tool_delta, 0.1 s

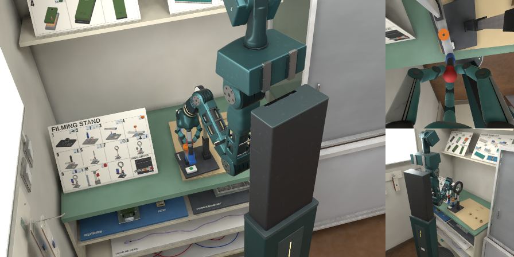R -95 1165 1328, -1 100 -3, 90 0 -44, 22, tips 0 -19 151, 17 10 152, -17 10 152. Base. Camera 1375, -4 64 77, 100 7 0

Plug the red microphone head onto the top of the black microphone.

R500501510499500500485t500512495i485490492m516491492 B500500500
